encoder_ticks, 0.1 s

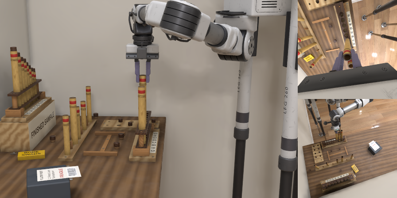R joints -45 105 77 138 70 87 15, 515 -145 1010, 0 -1 -100, -94 33 -1, 23. Torso joints 656. Base. Camera 898 1299 1308, -26 -93 -24, -96 27 -1
1540,3241,2921,3617,2850,3040,2217,23,656,0,0,2048

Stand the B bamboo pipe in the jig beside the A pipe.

1543,3229,2958,3628,2885,3022,2210,20,656,0,0,2048
